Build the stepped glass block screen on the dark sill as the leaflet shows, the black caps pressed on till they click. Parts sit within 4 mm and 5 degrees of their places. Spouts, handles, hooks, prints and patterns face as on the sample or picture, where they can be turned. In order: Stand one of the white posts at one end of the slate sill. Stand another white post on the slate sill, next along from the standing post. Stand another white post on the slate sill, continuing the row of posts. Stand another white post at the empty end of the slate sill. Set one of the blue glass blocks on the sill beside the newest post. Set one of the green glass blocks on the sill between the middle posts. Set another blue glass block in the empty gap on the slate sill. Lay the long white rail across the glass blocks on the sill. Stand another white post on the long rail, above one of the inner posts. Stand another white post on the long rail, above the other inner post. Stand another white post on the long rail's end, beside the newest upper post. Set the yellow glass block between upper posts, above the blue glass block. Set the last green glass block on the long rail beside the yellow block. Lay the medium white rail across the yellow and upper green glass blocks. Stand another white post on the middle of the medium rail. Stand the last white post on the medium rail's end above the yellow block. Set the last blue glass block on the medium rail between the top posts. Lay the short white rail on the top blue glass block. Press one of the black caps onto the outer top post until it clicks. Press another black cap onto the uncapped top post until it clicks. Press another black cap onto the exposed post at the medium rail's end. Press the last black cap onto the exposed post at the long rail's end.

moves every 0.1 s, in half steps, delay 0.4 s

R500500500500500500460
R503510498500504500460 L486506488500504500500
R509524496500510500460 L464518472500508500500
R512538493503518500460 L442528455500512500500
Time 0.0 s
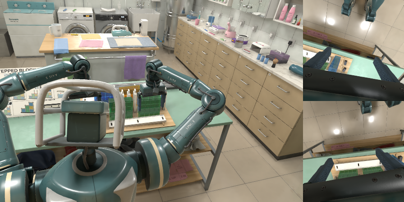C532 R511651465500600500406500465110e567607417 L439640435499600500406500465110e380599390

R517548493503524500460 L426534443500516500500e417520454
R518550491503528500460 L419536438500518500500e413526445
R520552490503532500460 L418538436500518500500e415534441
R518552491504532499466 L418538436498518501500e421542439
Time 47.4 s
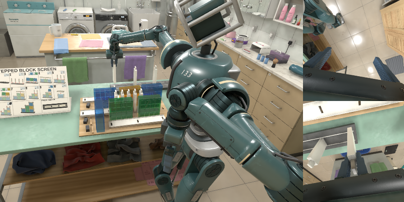C532 R443661606490595528405500469015e520590579 L525625363500600500465500406110e580593316

hold
hold
hold
hold
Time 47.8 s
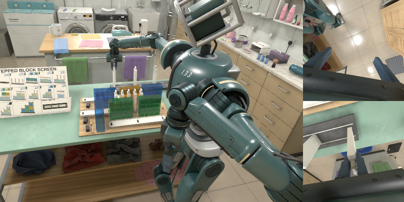C532 R440671616491595528404499471015e515600577 L525625363500600500465500406110e580593316

R500504500
R500508500
R500512500
R500510500
R500510500501500502500
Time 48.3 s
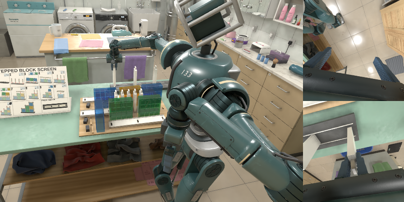C532 R440672617491595528404499471015e514600577 L525625363500600500465500406110e580593316

R500510500
R500510500
R500512500
R500512500
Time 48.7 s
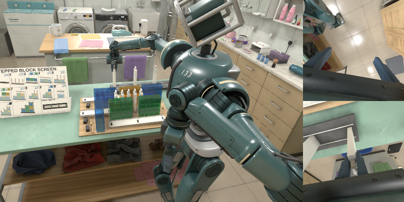C532 R440675617490595528404499471015e514601577 L525625363500600500465500406110e580593316

R500510500
R500510500
R500510500
R500506500
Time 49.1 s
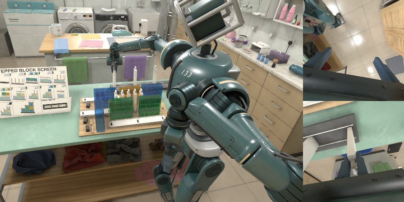C532 R440677617490595529404499471015e514602577 L525625363500600500465500406110e580593316

hold
hold
R500504500502500499514
hold
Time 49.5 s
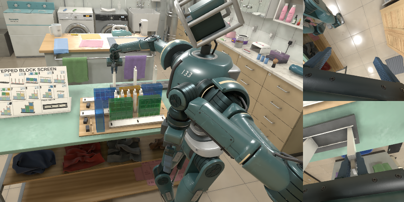C532 R440679617490595529404499471015e513603577 L525625363500600500465500406110e580593316

R500504500500500500500
hold
R500494500
R500474500
R500456500
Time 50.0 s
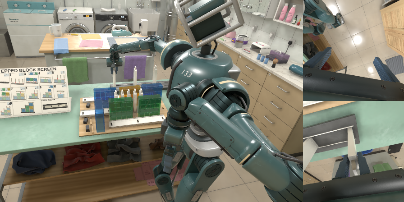C532 R440679616490595529404499471027e513603577 L525625363500600500465500406110e580593316

R500446497
R500448493497500500500
R499456481496500498500
R498466467496500498540
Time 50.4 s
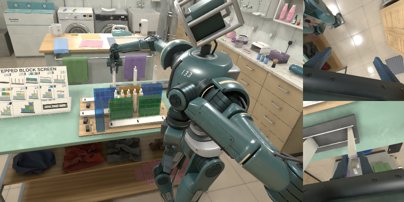C532 R440677617490595529404499471029e514602577 L525625363500600500465500406110e580593316

R497476445494500499540
R498480427492502499539
R499488407489502495500
R496494394486500495500
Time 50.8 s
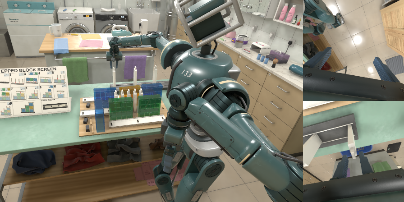C532 R440667615491596528404499471029e516597578 L525625363500600500465500406110e580593316

R494502388485500496500
R494506388485502496500
R496508386482502496500
R494510388482500496500
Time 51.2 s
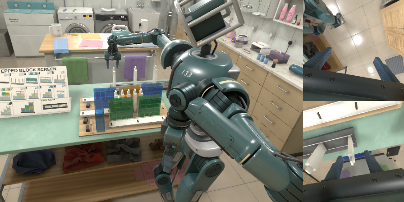C532 R441662600493597523404499472060e518593578 L525625363500600500465500406110e580593316

R494512388482500496500
R493514389482502496500
R493514389482502496500
R493516389484500495500
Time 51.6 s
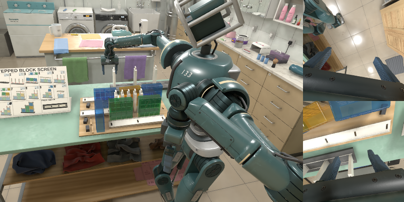C532 R440662575496599512404499473072e516596578 L525625363500600500465500406110e580593316

R493518389485500496500e465542479
R491518390485502496500e462538476
R491516390485502496500e461542471
R491518390486500498500e460548465
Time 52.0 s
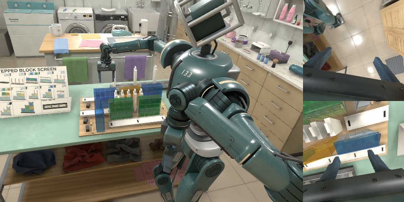C532 R439665550499600499404499474072e511604576 L525625363500600500465500406110e580593316

R492518394488500497500
R493516403489500498500
R494512425492500499500
R497508448494500499500
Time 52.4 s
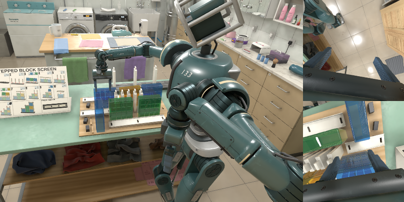C532 R438668526502599488403499474072e503614570 L525625363500600500465500406110e580593316

R498504474
hold
hold
hold
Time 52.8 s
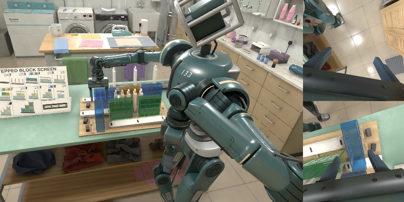C532 R437671506504598481403499474072e495622562 L525625363500600500465500406110e580593316

hold
R500516500
R499534498
R499546498
R500548500
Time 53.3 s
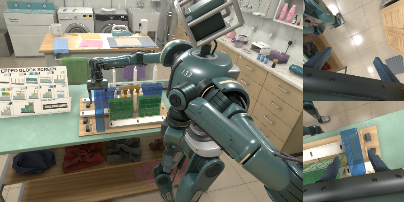C532 R437672502504598480403499474072e494624560 L525625363500600500465500406110e580593316

R500540500
R500530500500498500460
R500518500500500500460
R500506500500500500460
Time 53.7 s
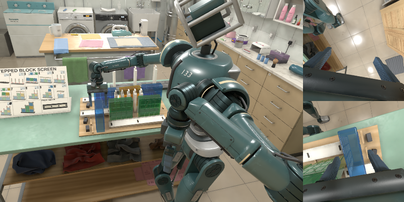C532 R437676502504598480403499474072e494626560 L525625363500600500465500406110e580593316

R500500500500500500460
R498500501500500500460
R498500501500500500490
R498500501500500500490
